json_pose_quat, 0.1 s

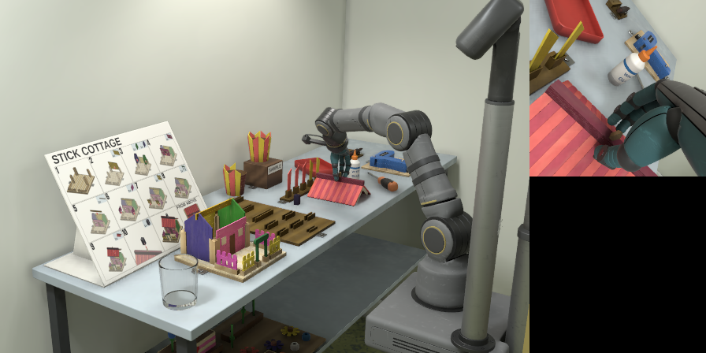R 496 -285 56, 0 0 -100, 4 -100 0, 26, tips 13 21 105, 17 58 105, 3 59 105. Base. Camera -380 1413 653, 53 -79 -30, -83 -56 0
{"arm": {"position": [0.496, -0.285, 0.056], "rotation": [0.000, -1.000, -0.019, 0.000], "gripper": 0.026, "thumb": [0.013, 0.021, 0.105], "index": [0.017, 0.058, 0.105], "middle": [0.003, 0.059, 0.105]}, "base": [0.000, 0.000, 0.000]}

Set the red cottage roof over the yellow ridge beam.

{"arm": {"position": [0.496, -0.284, 0.052], "gripper": 0.018, "thumb": [0.013, 0.025, 0.105], "index": [0.017, 0.054, 0.105], "middle": [0.003, 0.055, 0.105]}}
